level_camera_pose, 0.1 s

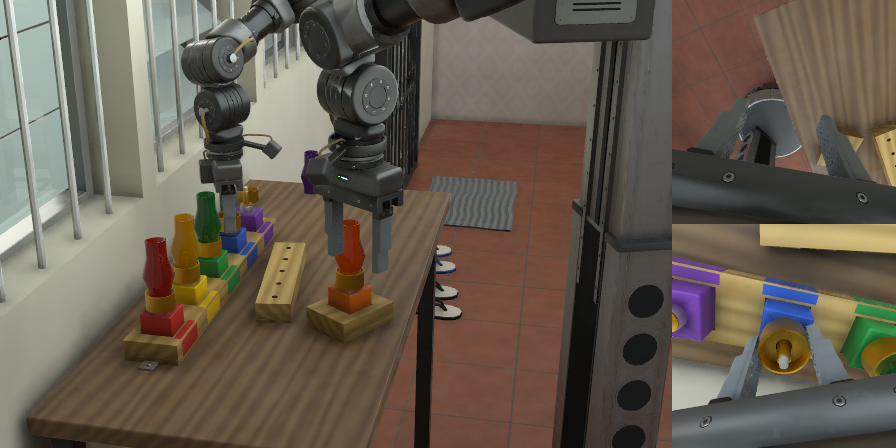R -196 625 1596, 0 100 0, 21 0 -98, 43. L 24 480 1109, 0 100 0, -70 0 71, 67. Base. Camera 1511, 0 37 93, 100 1 0
R451656649500600500521500402043 L506620527500600500430500571067 B500500500

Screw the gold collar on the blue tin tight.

R451656649500600500472500404034
